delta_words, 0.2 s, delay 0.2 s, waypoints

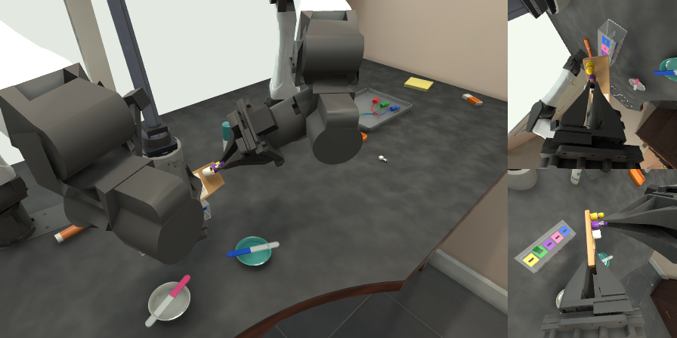R -88 304 358, 38 71 60, 87 -50 4, 8. L -43 310 417, -87 50 -3, 35 56 -75, 9. Camera 447, 0 61 79, 100 0 0

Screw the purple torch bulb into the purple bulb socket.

R right 0 tipaway 0 close 8 L left 1 near 1 tipnear 56 cw 32 tipright 2 close 5
